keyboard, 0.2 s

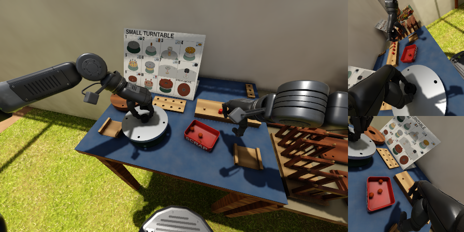R 187 362 269, 0 100 1, -20 -1 98, 29, tips 16 17 107, 16 77 107, 6 44 74, -10 40 66, -22 39 60. L -118 367 318, 0 100 0, -100 0 -6, 15, tips 16 -25 124, 15 -65 125, 7 -45 63, -10 -43 56, -22 -42 51. Base. Head 6 40. Camera 465, -1 76 65, 100 2 0

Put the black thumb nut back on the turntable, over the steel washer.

L> d1 e21 x15
